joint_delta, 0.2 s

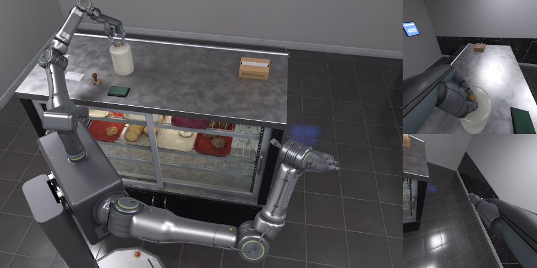R joints 63 58 88 55 -113 15, 689 -494 177, 0 0 -100, 100 0 0, 34, tips 66 124 88, 32 169 118, 5 183 121, -21 173 115, -47 147 101. L joints 36 90 62 117 -97 -8, 528 666 171, -10 -49 -87, -98 21 0, 6, tips 19 -39 148, 18 -74 149, 8 -53 78, -12 -50 69, -26 -49 63. Torso joints 932. Camera -34 -895 1218, 38 55 -74, 82 -58 -1

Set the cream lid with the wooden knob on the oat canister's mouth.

R500500501500500500501t500500500i500503496m500500500r500500500l500500500 L492502503505506497494t501494498i500506499m500500500r500500500l500500500
